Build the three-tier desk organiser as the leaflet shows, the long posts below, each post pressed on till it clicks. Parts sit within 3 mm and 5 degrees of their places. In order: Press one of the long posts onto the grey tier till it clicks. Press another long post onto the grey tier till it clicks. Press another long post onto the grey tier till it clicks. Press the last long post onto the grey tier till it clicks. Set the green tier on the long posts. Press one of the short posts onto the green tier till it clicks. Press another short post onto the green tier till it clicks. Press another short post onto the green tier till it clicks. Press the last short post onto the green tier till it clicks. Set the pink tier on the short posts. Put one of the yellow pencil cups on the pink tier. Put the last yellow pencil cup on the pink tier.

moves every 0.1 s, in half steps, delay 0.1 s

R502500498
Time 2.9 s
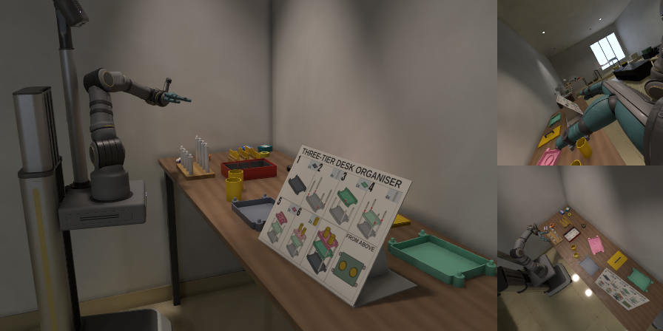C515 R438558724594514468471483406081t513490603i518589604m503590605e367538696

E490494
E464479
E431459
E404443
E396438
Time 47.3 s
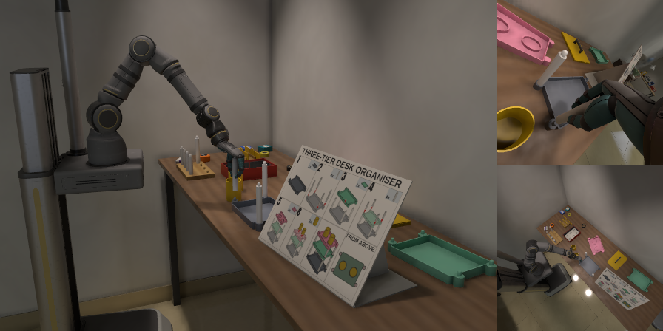C515 R489614651500600500579500439011t513525605i518549606m504549605e414511682

hold
R501502498
hold
hold
hold
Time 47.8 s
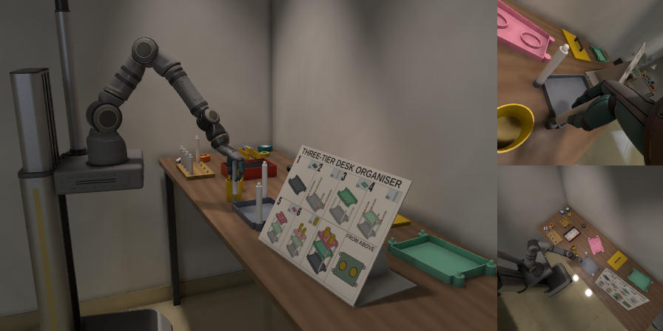C515 R489615651500600500579500439011t513525605i518549606m504549605e415512682

hold
hold
R500500500
hold
hold
R500500500
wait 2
R499514498
R497526497
R497536497
R498534499
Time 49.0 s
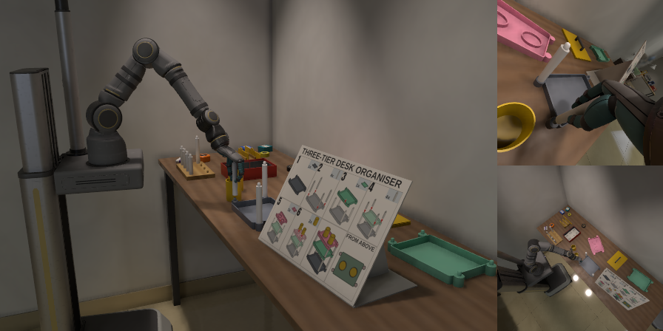C515 R488617651500600500579500439011t513525605i518549606m504549605e416514684

R500536500
R500536500
R501536498t503510498
R501536498t503511497
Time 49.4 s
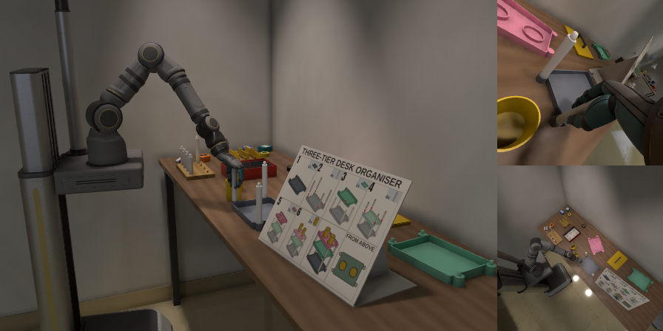C515 R488622651500600500579500439011t513525605i518548606m504548605e419517688

R501534498t500512497i499492498m500497499
R499530498t500514496i499492497
R499518498
R499506498
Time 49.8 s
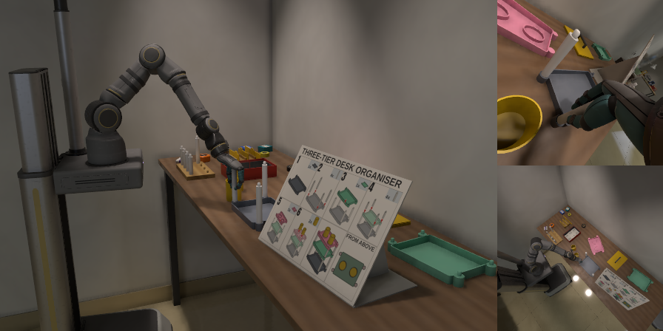C515 R489622651501600500579499439010t514525605i518547605m504548605e419518688

R499496498
R499492498
R499492498
R499492498
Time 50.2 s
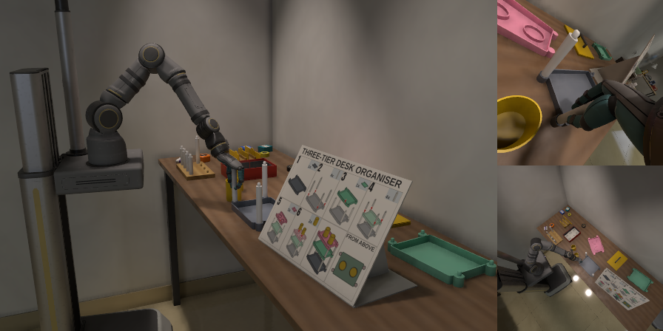C515 R488622651500600500579500439011t514525605i518548605m504548605e418517687

hold
hold
hold
hold
hold
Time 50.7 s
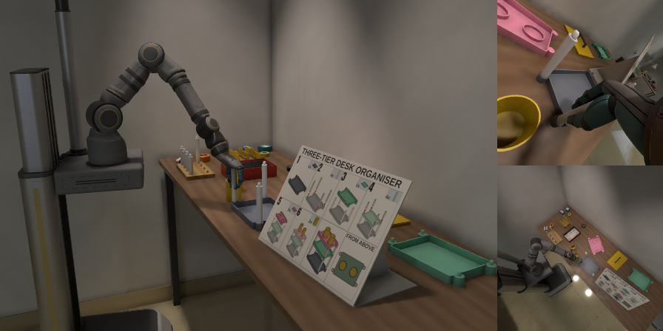C515 R488621651500600500579500439011t513525605i518548605m504549605e418516687

R500498500t500507499i500496499m500498499
R500500500t501500500i501500500m500499500
Rt500499500i500501500m500501500
R500496500t500501500i499500500m500499500
R500472500t500500499i499500500m500501500
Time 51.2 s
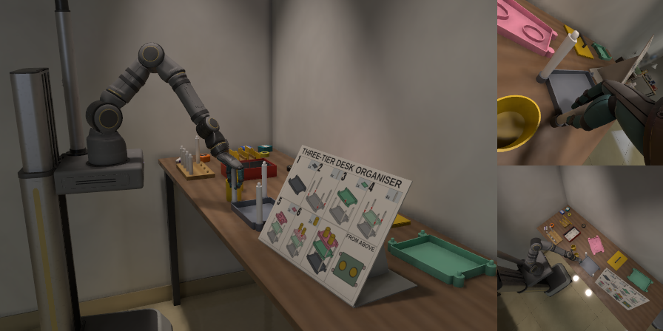C515 R488621651500600500579500439014t514523605i518549606m503550606e418516687

R500442500i500501500m500501500
R500404500t500494499i500509499m500509499
R500380500t499490499i500513499m500514498e425436430
R501380504t499492500i500511500m500511499
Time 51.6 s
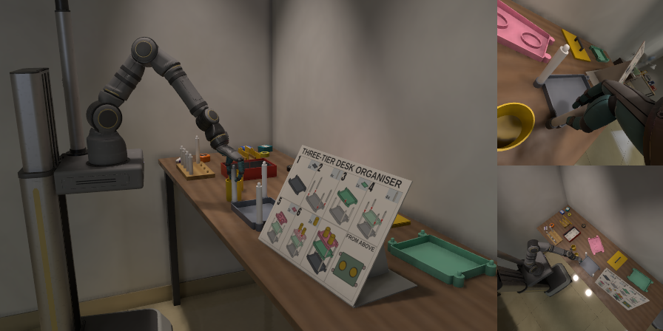C515 R488610651500600500579500439025t513519604i518556605m503557605e411508679

R499394518501498498500t499498500m500505500
R497422551500492494500
R497448587499486489500
R496468618499480483500
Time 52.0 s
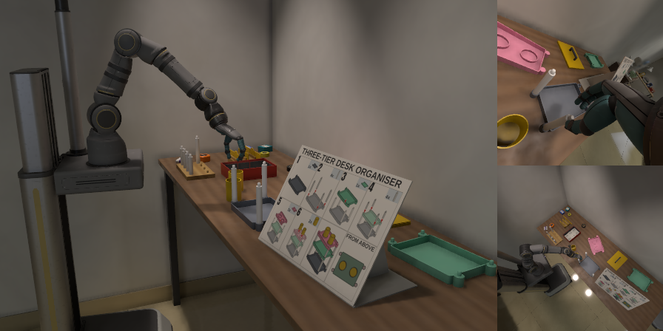C515 R488595657503600500581497441033t513516604i518562606m503562605e401503674

R493480634500476479500
R491486641503472476500
R487490642504468472500
R485494640505464470500
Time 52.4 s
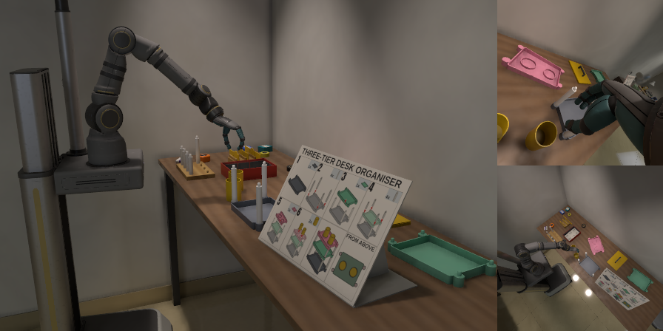C515 R487592678515599501587487453033t513517604i518562606m503562605e395501677

R481498634505462468500
R478502631508462467500
R474504630510462467500
R469506633511460470500
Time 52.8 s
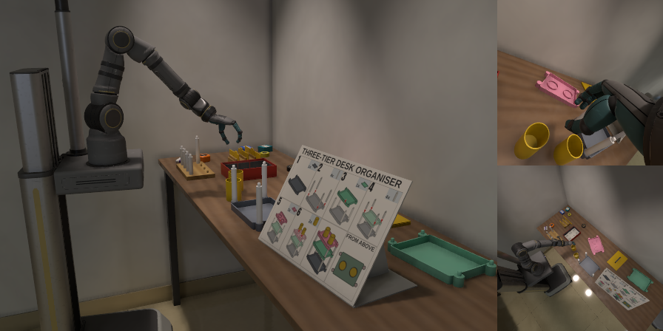C515 R484592699531595508591472470033t513517604i518562606m503562605e393501680

R464506635512460474500
R459506638509460484500
R456504639506462493500
R452502638499462502500
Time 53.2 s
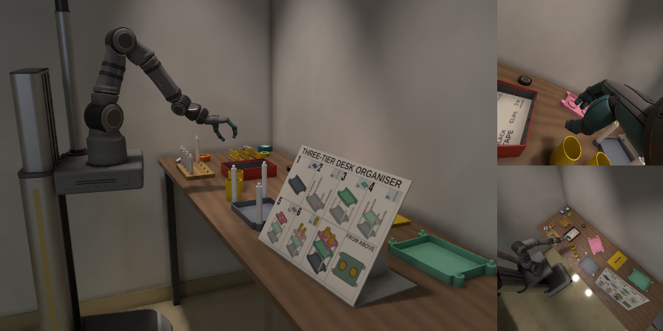C515 R479593721538590520592463489033t513517604i518562606m503562605e393502684

R451500636493462510500
R448498631487460517500e486506531
R448498624481460521500
R444500619479460523500
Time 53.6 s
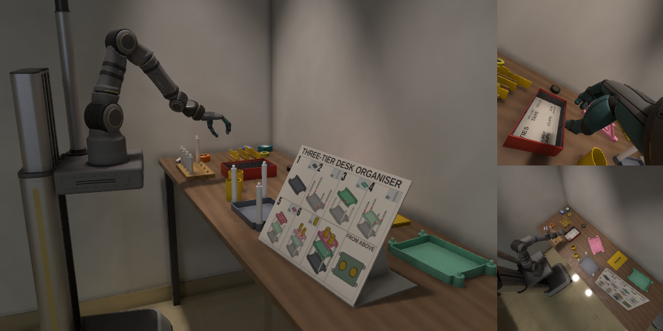C515 R470593742527594521595470510033t513517604i518562606m503562605e391503689

R442500616477462522500
R435500618477462522500
R430502621477462522500
R424506623477464520500
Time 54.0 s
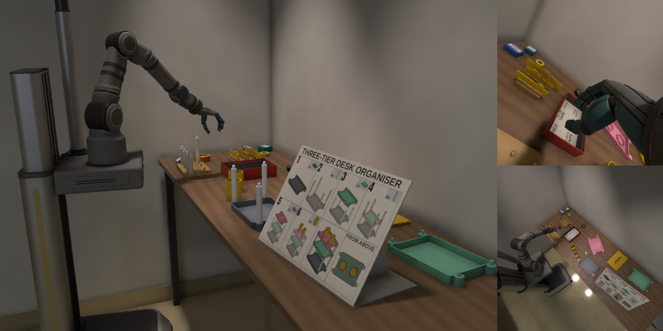C515 R460594761513598513593484532033t513517604i518562606m503562605e391506694

R422510621480468519500
R421514616483472516500
R426520607485476514500
R442526583489482509500
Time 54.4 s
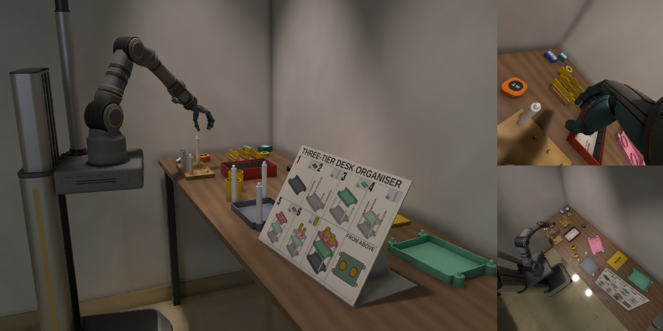C515 R448596780502600503588496548033t513517604i518562606m503562605e396511701

R461530553492488506500
R480522525
hold
R499504502
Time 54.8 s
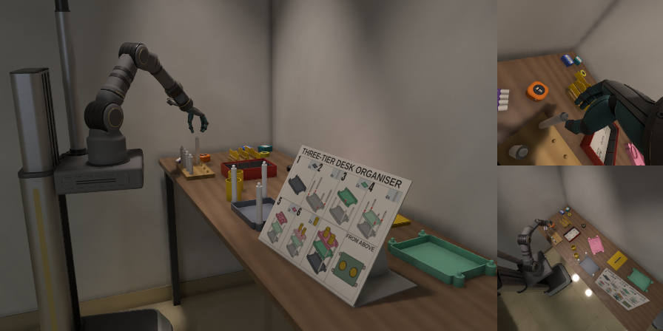C515 R442600787500600499585500552033t513517604i518562606m503562605e398515706

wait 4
R501498498
hold
R501496498
hold
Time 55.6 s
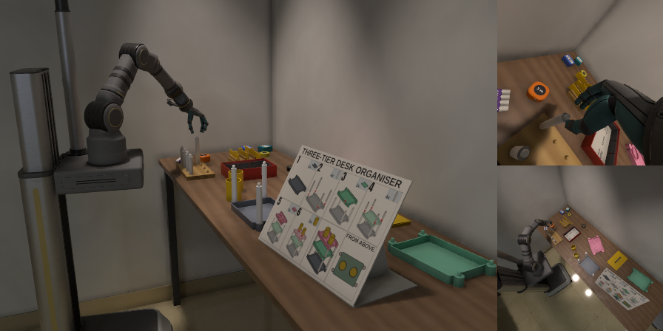C515 R442600787500600500585500553033t513517604i518562606m503562605e398515706

hold
hold
R501522498
R501548498
R499576498e494528534
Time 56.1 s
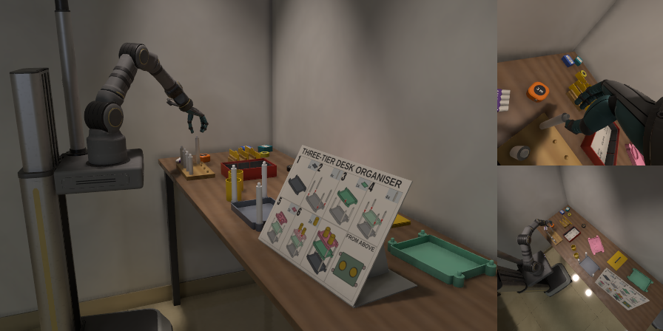C515 R442601787500600500585500552033t513517604i518562606m503562605e398516707

R501590498t500503500i500497500m500498500
R499590498m500499500
R501582496t501507499i500494499m500498500
R501564498t500501500i500499500m500500501
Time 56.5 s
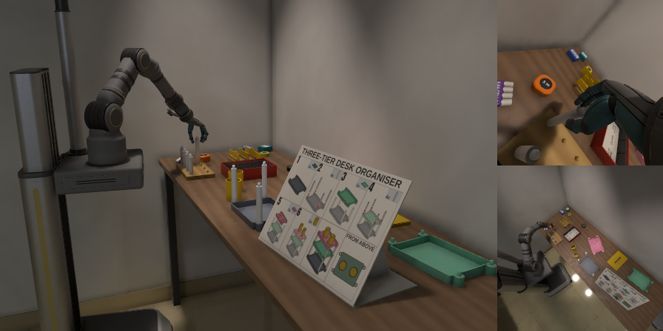C515 R442615787500600499585501553028t513519604i518559606m503561605e397521713

R501548498m500498500
R501528498m500499500
hold
hold
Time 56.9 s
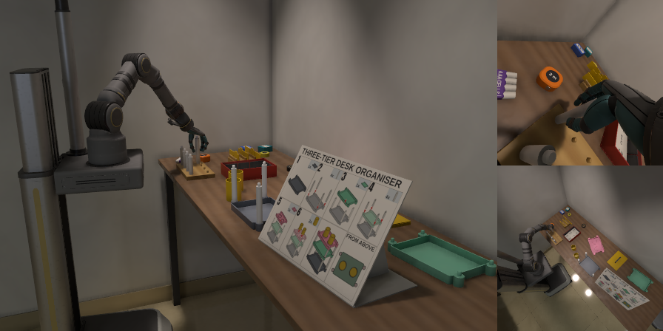C515 R442622787500600500585500552026t513520604i518558606m503560605e397525716

Rt500502500i500496500m500497500
Rt500504500i500494500m500495500
Rt500504500i500494500m500495500
Rt500504500i500494500m500495500
